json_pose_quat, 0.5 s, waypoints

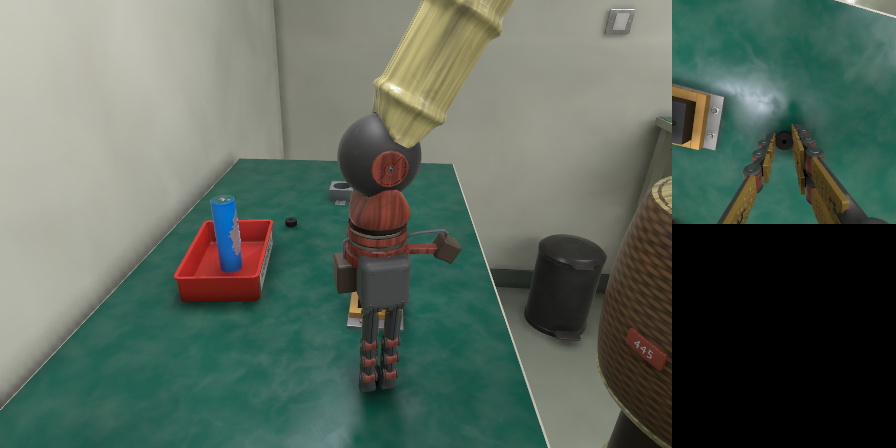R 589 -31 25, -1 0 -100, 5 100 0, 23. Base. Camera 725 379 444, -19 -87 -45, -98 22 -1
{"arm": {"position": [0.589, -0.031, 0.025], "rotation": [0.003, -0.024, -1.000, 0.002], "gripper": 0.023}, "base": [0.000, 0.000, 0.000]}

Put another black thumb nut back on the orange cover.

{"arm": {"position": [0.588, -0.033, 0.090], "rotation": [0.002, 0.186, -0.983, 0.003], "gripper": 0.014}}
